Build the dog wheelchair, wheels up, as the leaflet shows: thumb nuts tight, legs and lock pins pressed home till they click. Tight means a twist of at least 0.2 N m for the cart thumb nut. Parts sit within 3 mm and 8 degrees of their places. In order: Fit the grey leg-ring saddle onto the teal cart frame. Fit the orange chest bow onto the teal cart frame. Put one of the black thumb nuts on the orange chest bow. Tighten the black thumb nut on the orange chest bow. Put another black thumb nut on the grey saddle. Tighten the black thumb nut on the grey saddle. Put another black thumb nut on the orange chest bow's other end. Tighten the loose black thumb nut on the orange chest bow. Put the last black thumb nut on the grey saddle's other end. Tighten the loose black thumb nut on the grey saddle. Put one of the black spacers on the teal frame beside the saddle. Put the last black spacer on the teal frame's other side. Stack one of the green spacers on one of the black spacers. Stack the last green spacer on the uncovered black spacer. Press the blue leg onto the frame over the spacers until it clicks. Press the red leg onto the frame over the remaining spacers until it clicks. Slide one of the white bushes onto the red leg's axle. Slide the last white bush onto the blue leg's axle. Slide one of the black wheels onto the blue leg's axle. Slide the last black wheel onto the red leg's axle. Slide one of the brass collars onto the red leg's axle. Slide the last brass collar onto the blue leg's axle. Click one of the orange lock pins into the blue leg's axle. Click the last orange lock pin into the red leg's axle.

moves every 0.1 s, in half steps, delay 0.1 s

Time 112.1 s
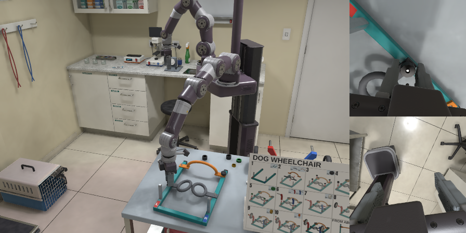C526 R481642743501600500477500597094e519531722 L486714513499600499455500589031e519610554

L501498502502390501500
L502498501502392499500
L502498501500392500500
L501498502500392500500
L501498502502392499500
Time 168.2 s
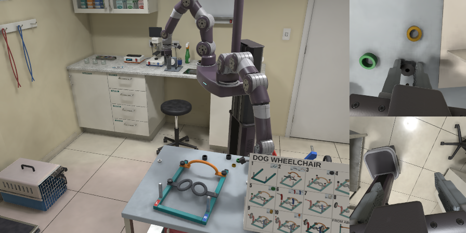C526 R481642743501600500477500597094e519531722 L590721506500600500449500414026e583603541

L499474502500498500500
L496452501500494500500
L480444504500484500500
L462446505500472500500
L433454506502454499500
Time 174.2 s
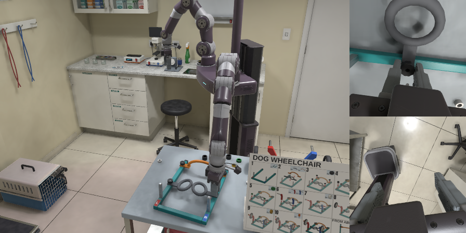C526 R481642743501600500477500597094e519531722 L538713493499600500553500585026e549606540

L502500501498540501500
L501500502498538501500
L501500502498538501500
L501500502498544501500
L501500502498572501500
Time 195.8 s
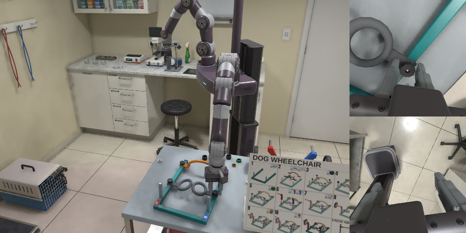C526 R481642743501600500477500597094e519531722 L538714493499600499600501503031e549606540

L501498502500414500500
L501498502500396500500
L501498504501394502500
L501496502501392502500
L502496501502392499500
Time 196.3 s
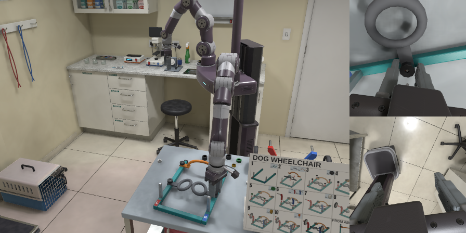C526 R481642743501600500477500597094e519531722 L538714493499600499563501577031e549606540

L502498501502394499500
L501500502502392499500
L501498502500392500500
L501496502500392500500
L501496502500392500500
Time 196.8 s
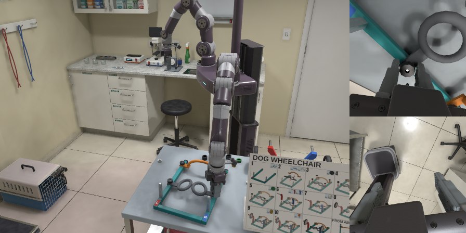C526 R481642742501600500477500597094e519531722 L538714493500600499466500594031e549607540

L501498504502394499500
L501498502502394501500
L501498502501394502500
L501498502500392500500
L501496502500392500500
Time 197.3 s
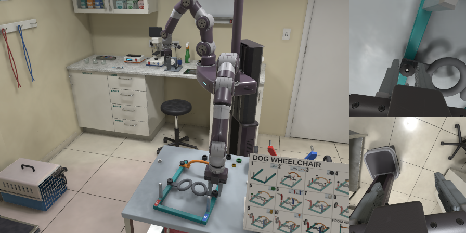C526 R481642743501600500477500597094e519531722 L538714493499600500402499519031e549607540

L501496502500394500500
L502498501502394499500
L501498502502394499500
L501498502500392500500
L501498502500392500500
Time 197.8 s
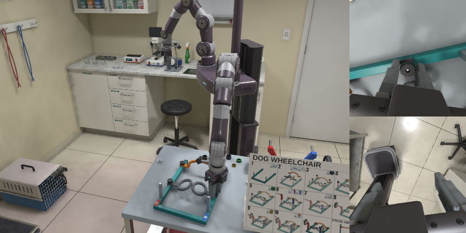C526 R481642743501600500477500597094e519531722 L538714493499600500434499425031e549607540

L502498501500402500500
L501496502498440501500
L501496502498480501500
L501498502
hold
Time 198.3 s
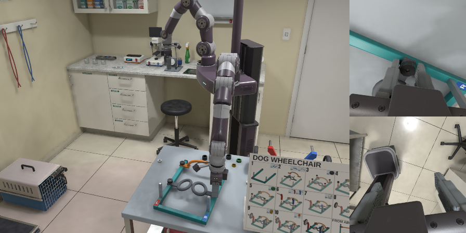C526 R481642743501600500477500597094e519531722 L538714493499600499486499401031e549606540

hold
hold
L503498503500500500469
hold
hold
hold
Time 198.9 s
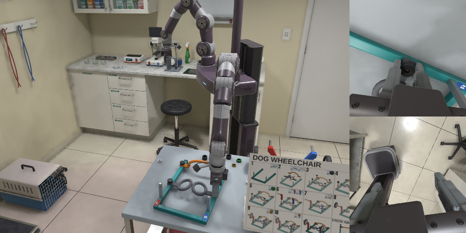C526 R481642742501600500477500597094e519531722 L538714493499600499486499401026e549606540

L501496504500506500500
L501496504500544500500
L501496504500586500500
L501496504500600500500
L501496504500602500500
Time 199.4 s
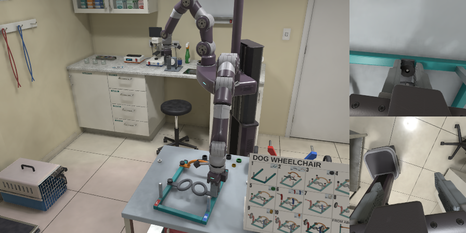C526 R481642742501600500477500597094e519531722 L538714493499600500437499422026e549606540

L501496504498606501500
L502498501498606501500
L502498501498604501500
L502498501498604501500
L501498502498604501500
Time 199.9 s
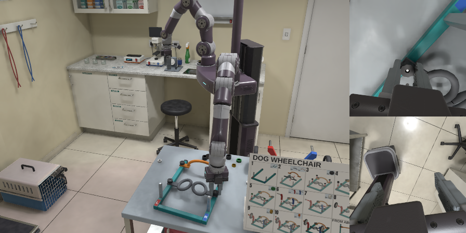C526 R481642743501600500477500597094e519531722 L538714493499600500401499512026e549606540

L501498502498604501500
L502498501498604501500
L502498501498600501500
L502498501500578500500
L502498501500558500500
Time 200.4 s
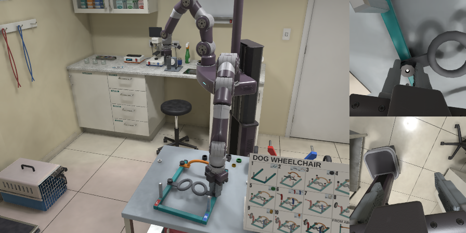C526 R481642743501600500477500597094e519531722 L538714493499600500444500583026e549606540

L502498501498548501500
L502498501498546501500
L502498501498544499500
L502496501498544499500
L502496501498546501500
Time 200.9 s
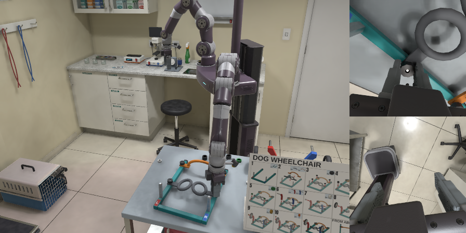C526 R481642743501600500477500597094e519531722 L538715493499600500487500599026e549606540

L502496501498546501500
L502496501498546501500
L502496501498544501500
L502496501498534501500
L502496501498522501500
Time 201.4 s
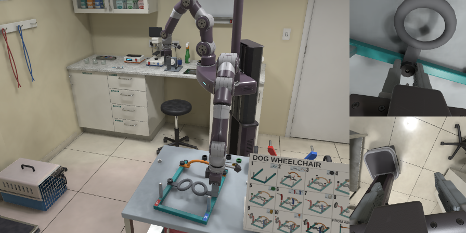C526 R481642742501600500477500597094e519531722 L538715493499600500528500596026e549606540

L501496502498518499500
L501496502499518498500
L501496502500518500500
L501496502500516500500
L501496502500516500500
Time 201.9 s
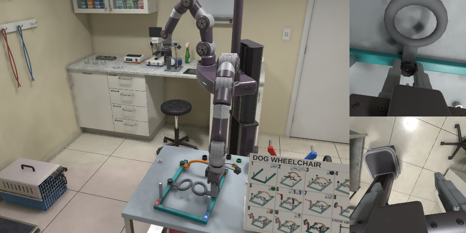C526 R481642742501600500477500597094e519531722 L538715493500600499543501590026e549606540

L501498502500518500500
L501498502498518501500
L501498502498516501500
L501498502500516500500
L501498502500518500500
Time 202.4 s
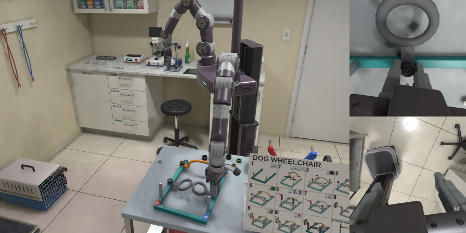C526 R481642743501600500477500597094e519531722 L538714493500600499556501583026e549606540

L501498502500530500500
L502498501500540500500
L502498501500544500500
L501498502498546501500
L501498502498548501500
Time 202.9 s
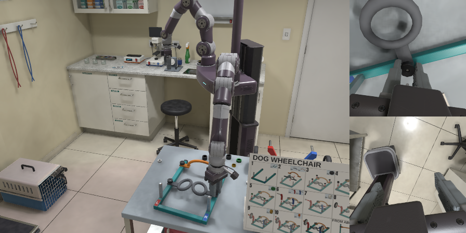C526 R481642743501600500477500597094e519531722 L538715493500600499582501557024e549606540

L501498502500490500500
hold
hold
hold
hold
L501498502500498500510
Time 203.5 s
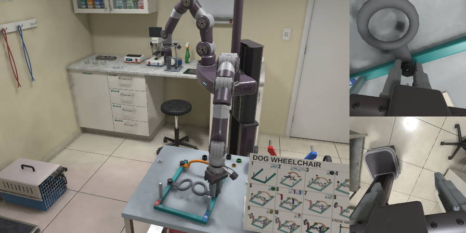C526 R481642743501600500477500597094e519531722 L538715493500600499580501559024e549606540

L501498502500498500506
hold
hold
L502492501
L503472503500498500500
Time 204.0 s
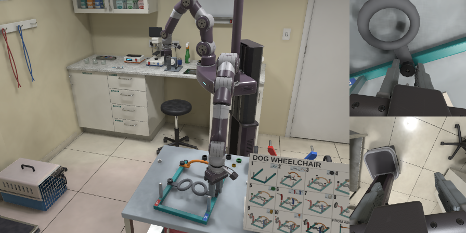C526 R481642743501600500477500597094e519531722 L538715493500600499580501560030e549606540

L502454508502494499517
L506448519504486499500
L513456536505476496500
L523474562508462493500
L532490584512448490500
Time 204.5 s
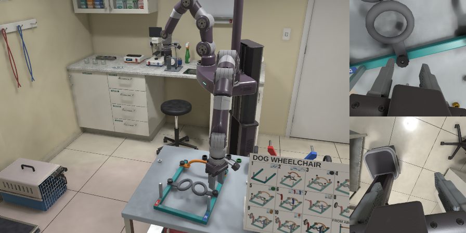C526 R481642743501600500477500597094e519531722 L539705497501600501573499569047e549594541

L538496597512438486500
L539498601513432481500
L536498598513428479500
L532500593510428478500
L533502590510430476500
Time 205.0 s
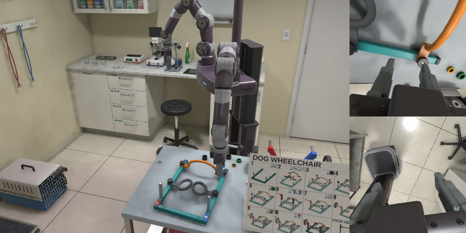C526 R481642743501600500477500597094e519531722 L548704522510598514521484596047e550585545

L533502590509432474500
L534504592508432470500
L535506594505432467500
L535508596502434466500
L536510600503438468500
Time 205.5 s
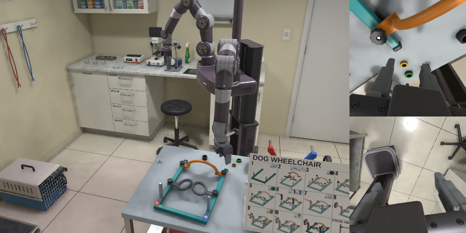C526 R481642743501600500477500597094e519531722 L558705549520593531447484583047e550585548

L535512596502446470500
L532512584500456473500
L523508564501472481500
L514504540499484490500
L509502522501492496500
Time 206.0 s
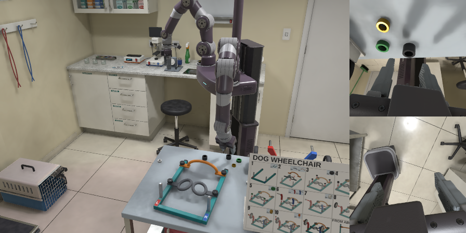C526 R481642743501600500477500597094e519531722 L566709570526587541417499555047e551589550

L506500513501496498500
hold
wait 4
L500500500
hold
hold
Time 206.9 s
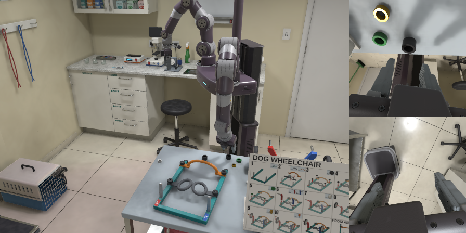C526 R481642743501600500477500597094e519531722 L567709573526587543414501551047e552590551

L500502500
L501518498
L503534497501502502500
L503536497
L501530498
L500524500
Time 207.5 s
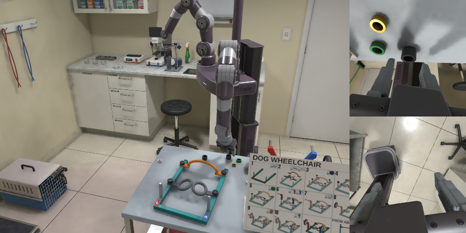C526 R481642743501600500477500597094e519531722 L567716572526586543415500552047e552598549

L501518502
L501508502
hold
hold
L501500502498500501460
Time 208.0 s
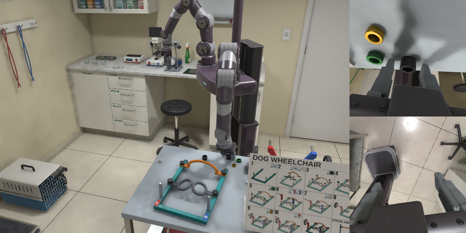C526 R481642743501600500477500597094e519531722 L567719573526587543415500552047e552600549

L501500502500500500460
L501498502500500500460
L500498500500500500490
L502498499500500500490
L502500501500500500490
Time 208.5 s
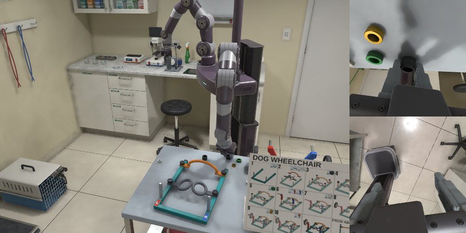C526 R481642743501600500477500597094e519531722 L567720573526587543415500552026e552600549

L501500502
hold
hold
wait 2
L502478501498502501500
L501458498499506502500
